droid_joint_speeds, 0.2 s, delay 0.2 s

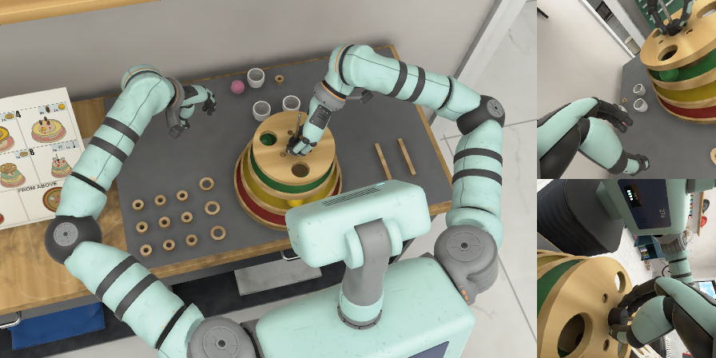R joints 90 60 -48 104 153 -90 -61, 479 -62 197, 28 38 -88, -80 60 0, 19, tips 13 24 104, 20 57 105, 5 54 105. L joints 100 59 -63 84 129 -78 2, 612 106 183, 0 0 -100, -39 92 0, 44, tips 12 -11 105, 20 -68 106, 5 -67 105. Torso joints 135. Base. Camera -42 256 1226, 40 -20 -89, -36 -93 5

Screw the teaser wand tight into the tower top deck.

[0.01, 0.33, -0.09, 0.63, -1.09, 0.97, 1.14, 0.95, -0.002, -0.002, 0.001, 0.003, 0.005, 0.001, 0.001, 0.007, 0.006, 0.00, 0.00, 0.00, -0.01, 0.00, 0.00, -0.01, 0.45, 0.000, 0.000, 0.000, 0.000, 0.000, 0.000, 0.000, 0.000, 0.000, 0.000, 0.000, 0.000, 0.00]
